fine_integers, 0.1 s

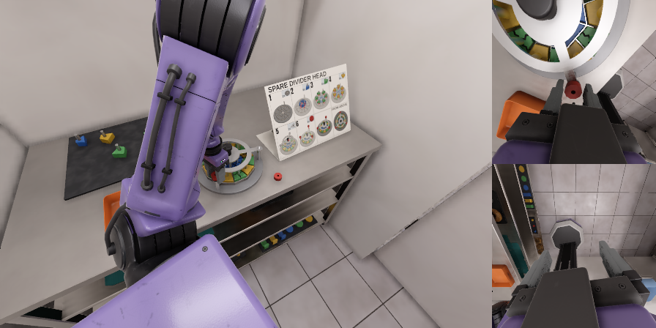R 388 -171 384, 0 0 -100, 0 -100 0, 94. L 284 463 94, 0 0 -100, 17 -98 0, 40. Base. Head 52 48. Camera 99 62 628, 41 53 -74, 79 -62 0
38823,-17069,38445,-31396,-20,0,9400,28419,46282,9426,31292,2754,33,3965,0,0,0,9063,8375

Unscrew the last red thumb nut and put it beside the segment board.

38804,-17037,38459,-31399,-13,-5,9400,28387,46280,9422,30539,-7313,14,3965,0,-4,1,9055,8373
